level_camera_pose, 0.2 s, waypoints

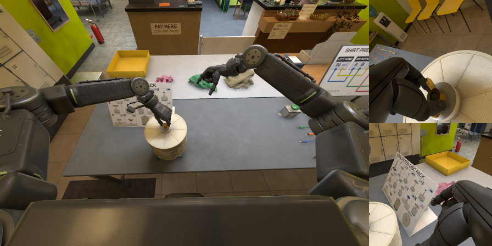R 85 352 422, -48 82 -32, -55 0 84, 50, tips 12 -3 104, 13 82 106, 5 37 62, -8 34 55, -18 33 50. L -94 489 319, 1 100 0, -90 1 44, 6, tips 18 -28 105, 12 -56 105, 6 -37 53, -8 -34 48, -18 -35 43. Base. Head -1 56. Camera 742, 0 83 56, 100 0 0
R521588355452582468445500584050t500500500i500500500m500500500r500500500l500500500 L477622330501600500410501544006t500500500i500500500m500500500r500500500l500500500 B500500500 E500500

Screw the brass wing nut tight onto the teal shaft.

R521588355452582468445500584051i500499500l501500500 L477622329501600500418501557000t497471486i505527488r500499499l500500499
